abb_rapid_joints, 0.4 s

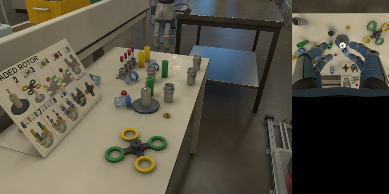R joints 32 29 79 0 72 -122, 804 -326 290, 0 0 -100, 0 100 0, 53, tips 18 -39 147, 18 30 147, -18 30 147, -18 -30 147. Torso joints 385. Base. Camera 595 547 601, 26 -81 -52, -95 -31 0
MoveAbsJ [32.4,28.6,79.3,0.0,72.4,-122.4], vmax, fine, tool0;
g_MoveTo 53.3;
Set_thumb [18.4,-39.1,147.0];
Set_index [18.4,30.2,147.1];
Set_middle [-18.4,30.2,147.1];
Set_ring [-18.4,-30.2,147.1];
Set_torso [384.9];
Set_base [0.0,0.0,0.0];

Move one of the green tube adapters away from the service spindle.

MoveAbsJ [33.2,35.9,73.7,0.0,70.4,-123.2], vmax, fine, tool0;
g_MoveTo 38.3;
Set_thumb [18.4,-32.1,145.8];
Set_index [18.4,24.2,146.1];
Set_middle [-18.4,24.2,146.1];
Set_ring [-18.4,-24.2,146.1];
